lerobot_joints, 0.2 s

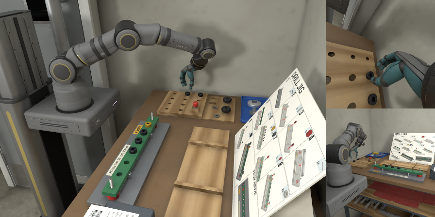R joints -14 59 18 54 19 84 -116, 471 272 65, 0 0 -100, -74 67 0, 33, tips 13 17 104, 20 62 105, 5 62 105. Torso joints 520. Base. Camera 666 -793 534, -25 84 -48, 96 26 -4
{"j1.pos": -14.2, "j2.pos": 58.6, "j3.pos": 17.8, "j4.pos": 53.7, "j5.pos": 18.9, "j6.pos": 84.3, "j7.pos": -116.3, "grip.pos": 41, "thumb_x.pos": 12.8, "thumb_y.pos": 16.8, "thumb_z.pos": 104.3, "index_x.pos": 20.1, "index_y.pos": 62.0, "index_z.pos": 105.1, "middle_x.pos": 5.3, "middle_y.pos": 62.1, "middle_z.pos": 105.4, "t1.pos": 519.6, "forward.pos": 0.0, "left.pos": 0.0, "turn_left.pos": 0.0}

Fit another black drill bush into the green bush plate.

{"j1.pos": -14.6, "j2.pos": 60.2, "j3.pos": 17.7, "j4.pos": 52.7, "j5.pos": 18.5, "j6.pos": 84.1, "j7.pos": -116.9, "grip.pos": 41, "thumb_x.pos": 13.0, "thumb_y.pos": 16.9, "thumb_z.pos": 104.3, "index_x.pos": 20.1, "index_y.pos": 61.6, "index_z.pos": 105.0, "middle_x.pos": 5.2, "middle_y.pos": 62.2, "middle_z.pos": 105.4, "t1.pos": 519.6, "forward.pos": -0.1, "left.pos": 0.1, "turn_left.pos": 0.0}
